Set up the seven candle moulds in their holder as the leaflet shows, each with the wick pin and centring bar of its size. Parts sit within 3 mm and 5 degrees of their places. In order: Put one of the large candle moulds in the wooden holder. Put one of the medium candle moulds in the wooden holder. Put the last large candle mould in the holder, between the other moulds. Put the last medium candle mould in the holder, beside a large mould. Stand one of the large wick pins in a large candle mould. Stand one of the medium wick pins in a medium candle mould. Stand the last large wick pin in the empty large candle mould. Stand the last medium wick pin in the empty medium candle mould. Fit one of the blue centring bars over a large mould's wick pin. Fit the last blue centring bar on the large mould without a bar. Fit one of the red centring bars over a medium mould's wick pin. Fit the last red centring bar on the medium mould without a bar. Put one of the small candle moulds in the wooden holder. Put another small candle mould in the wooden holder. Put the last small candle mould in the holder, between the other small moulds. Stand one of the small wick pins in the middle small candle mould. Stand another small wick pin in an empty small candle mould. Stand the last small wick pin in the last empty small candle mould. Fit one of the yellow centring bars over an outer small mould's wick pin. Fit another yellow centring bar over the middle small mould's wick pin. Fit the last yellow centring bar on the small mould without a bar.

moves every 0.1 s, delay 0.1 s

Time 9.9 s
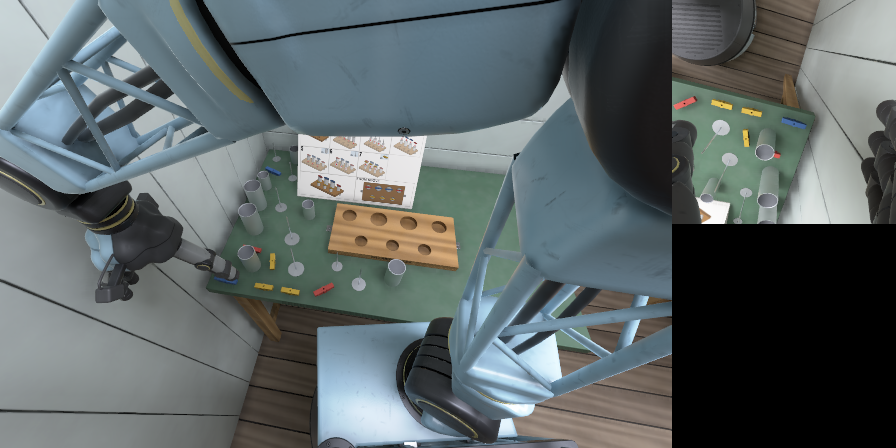C555 R429615303500600500400500495152t500408676i530590678m500590678r470590678e531501272

hold
B495500500
B482500500
B469500500
B463500500
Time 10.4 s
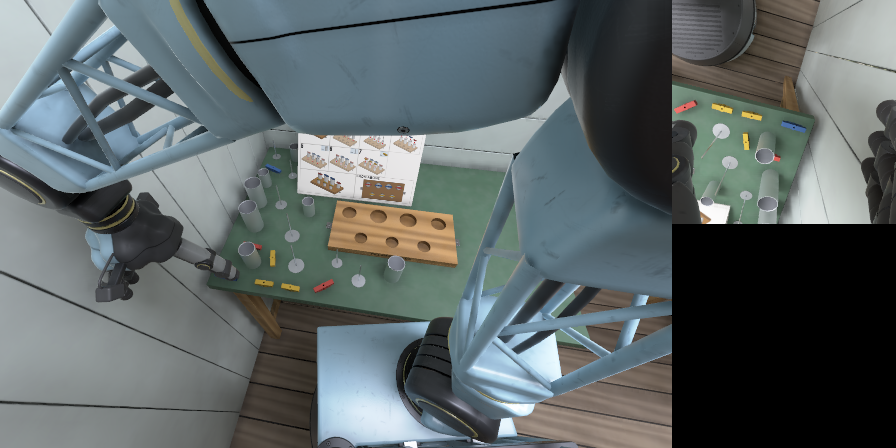C555 R429615303500600500400500495152t500408676i530590678m500590678r470590678e531501272

B469500500
B483500500
hold
hold
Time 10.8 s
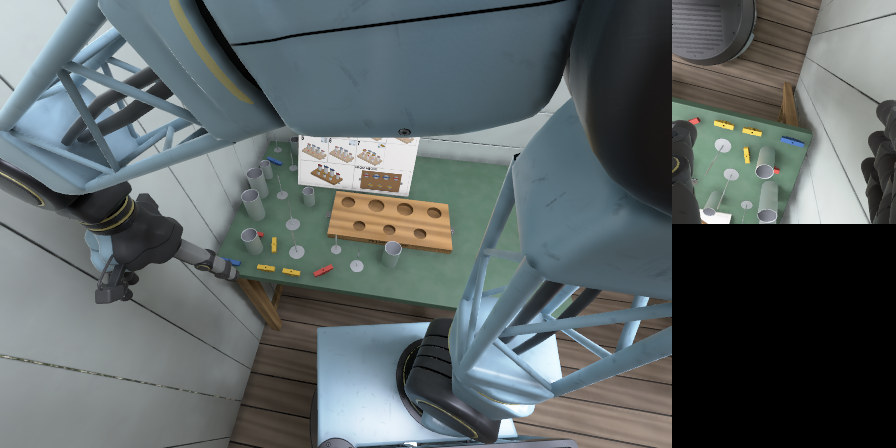C555 R429615303500600500400500494152t500408676i530590678m500590678r470590678e531501272

hold
hold
hold
hold
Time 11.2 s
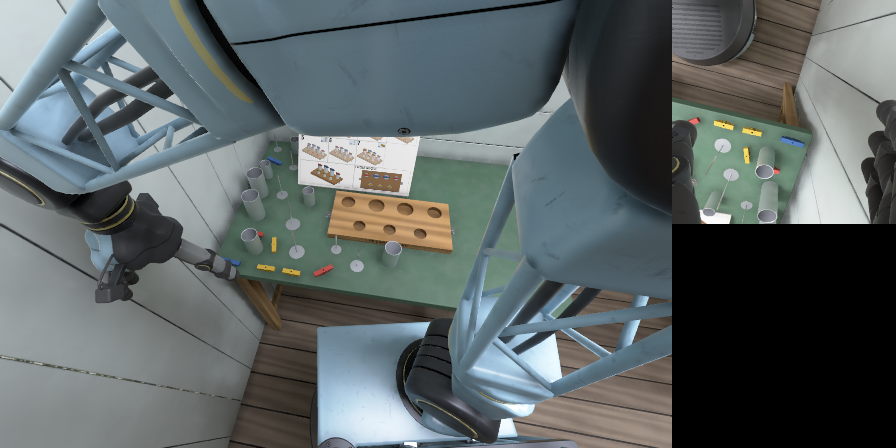C555 R429615303500600500400500495152t500408676i530590678m500590678r470590678e531501272

hold
R504503509t500501500i500499500m500499500r500499500
R507507520t500504500i500495500m500495500r500495500
R510511527500501501500t500508500i500492500m500492500r500492500
R510512529500502501500t500510500i500490500m500490500r500490500
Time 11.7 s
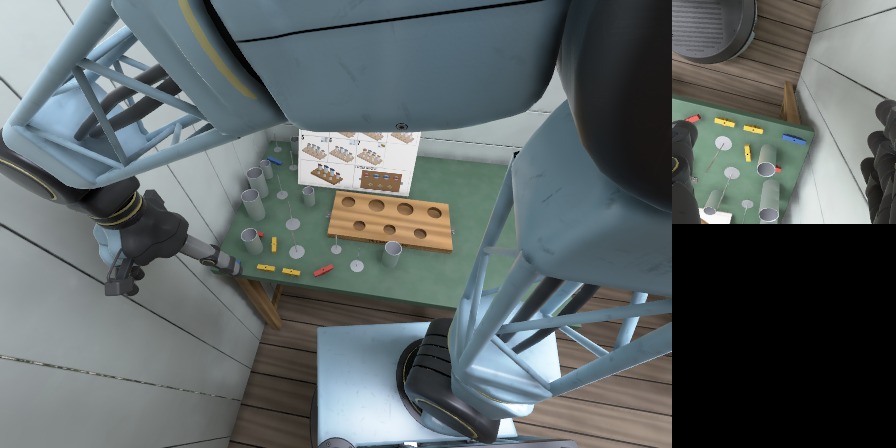C555 R430616306500600500400500495152t500409676i530588678m500588678r470588678e530501273

R511512530t500510499i500490499m500490499r500490499
R511512532t500509499i500490499m500490499r500490499
R511512531500501501500t500507500i500490500m500490500r500490500
R511512530501502501500t500506500i500489500m500489500r500489500
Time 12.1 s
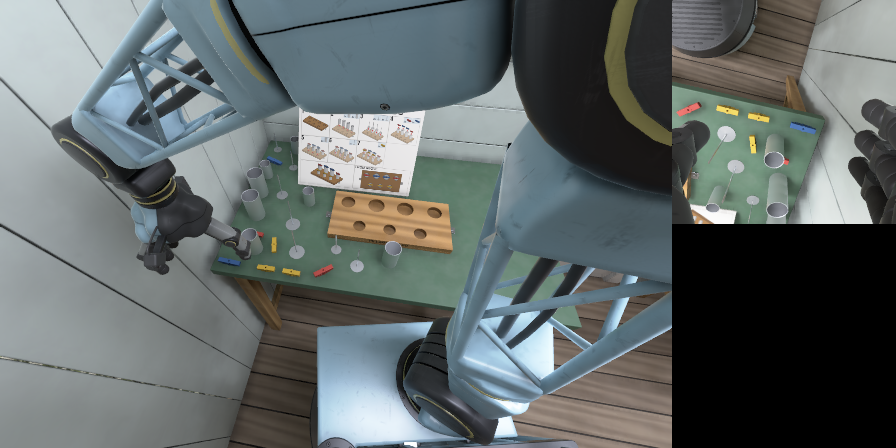C555 R435622321499600499400499496128t500422676i530574678m500574678r470574678e529502277

R510513531501502501500t500506500i500489500m500489500r500489500
R509513531500502501500t500507500i500488500m500488500r500488500
R508513531500502501500t500508499i500488500m500488500r500488500
R507513531501502501500t500509499i500488500m500488500r500488500
